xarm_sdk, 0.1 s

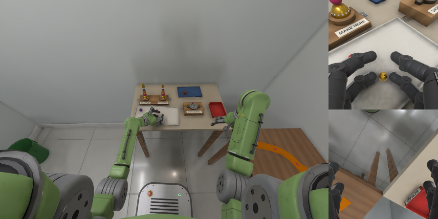R 409 -314 934, -1 0 -100, 78 63 0, 126, tips 18 -74 147, 18 74 147, -18 74 147, -18 -74 147. L 579 54 813, 62 -53 -57, -65 -76 0, 20, tips 18 18 147, 18 -18 147, -18 -18 147, -18 18 147. Base. Camera 106 2 1530, 59 2 -80, 4 -100 0
right.set_servo_cartesian([409.0, -314.4, 933.7, -179.9, -0.4, 129.1])
right.set_gripper_position(850)
right.move_thumb(18.4, -73.8, 146.7)
right.move_index(18.4, 73.7, 146.7)
right.move_middle(-18.4, 73.7, 146.7)
right.move_ring(-18.4, -73.7, 146.7)
left.set_servo_cartesian([579.2, 53.8, 812.7, -179.5, -55.0, -41.0])
left.set_gripper_position(134)
left.move_thumb(18.4, 18.0, 146.8)
left.move_index(18.4, -17.9, 146.8)
left.move_middle(-18.4, -18.1, 146.7)
left.move_ring(-18.4, 17.7, 146.8)
base.move(0.0, 0.0, 0.0)

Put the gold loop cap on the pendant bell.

right.set_servo_cartesian([409.2, -314.3, 933.7, -180.0, -0.4, 129.1])
left.set_servo_cartesian([579.1, 53.6, 811.2, -179.5, -55.0, -41.0])
left.set_gripper_position(66)
left.move_thumb(18.4, 13.0, 146.8)
left.move_index(18.4, -12.9, 146.8)
left.move_middle(-18.4, -13.1, 146.7)
left.move_ring(-18.4, 12.7, 146.8)
base.move(0.0, -0.1, 0.0)
